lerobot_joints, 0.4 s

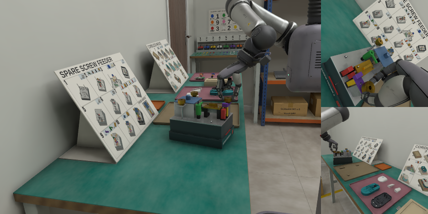R joints 124 -6 81 114 -97 -82 119, 323 179 135, 0 0 -100, 100 4 0, 9, tips 12 25 104, 13 55 105, 5 37 53, -8 36 47. Torso joints 691. Base. Camera 299 1001 369, 27 -91 -30, -96 -27 -6
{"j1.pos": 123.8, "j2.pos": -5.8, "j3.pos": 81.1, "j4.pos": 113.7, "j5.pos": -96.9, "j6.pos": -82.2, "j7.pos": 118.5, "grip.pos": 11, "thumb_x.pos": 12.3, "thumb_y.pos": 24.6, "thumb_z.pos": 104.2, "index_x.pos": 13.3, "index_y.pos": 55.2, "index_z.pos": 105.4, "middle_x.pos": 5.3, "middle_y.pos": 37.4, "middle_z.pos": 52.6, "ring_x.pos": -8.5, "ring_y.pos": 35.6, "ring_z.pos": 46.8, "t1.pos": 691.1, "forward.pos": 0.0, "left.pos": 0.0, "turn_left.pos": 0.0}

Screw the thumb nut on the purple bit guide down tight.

{"j1.pos": 123.0, "j2.pos": -3.0, "j3.pos": 81.8, "j4.pos": 116.0, "j5.pos": -99.6, "j6.pos": -79.8, "j7.pos": 113.3, "grip.pos": 16, "thumb_x.pos": 12.5, "thumb_y.pos": 21.3, "thumb_z.pos": 104.4, "index_x.pos": 13.4, "index_y.pos": 58.2, "index_z.pos": 105.5, "middle_x.pos": 5.3, "middle_y.pos": 37.5, "middle_z.pos": 52.5, "ring_x.pos": -8.5, "ring_y.pos": 35.7, "ring_z.pos": 46.7, "t1.pos": 691.4, "forward.pos": 0.0, "left.pos": 0.0, "turn_left.pos": 0.0}
